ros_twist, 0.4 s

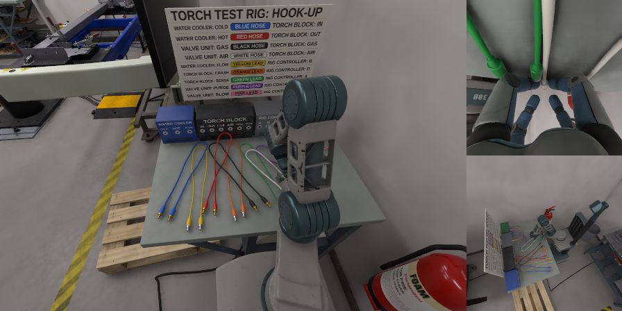R 289 -137 27, -65 -31 -69, -14 -85 51, 32, tips 0 -24 157, 24 0 157, 0 27 158, -26 0 157. Base. Head -6 49. Camera 18 156 688, 66 -7 -75, -10 -100 0

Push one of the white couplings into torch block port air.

twist: {linear: {x: -0.001, y: 0.002, z: -0.001}, angular: {x: 0.00, y: 0.00, z: 0.00}}
gripper: {position: 0.036}
thumb: {thumb_x: 0.000, thumb_y: -0.003, thumb_z: 0.000}
index: {index_x: 0.006, index_y: 0.000, index_z: 0.001}
middle: {middle_x: 0.000, middle_y: 0.000, middle_z: 0.000}
ring: {ring_x: 0.000, ring_y: 0.000, ring_z: 0.000}
cmd_vel: {linear: {x: 0.000, y: 0.000}, angular: {z: 0.000}}
head: {pan: 0.00, tilt: 0.00}
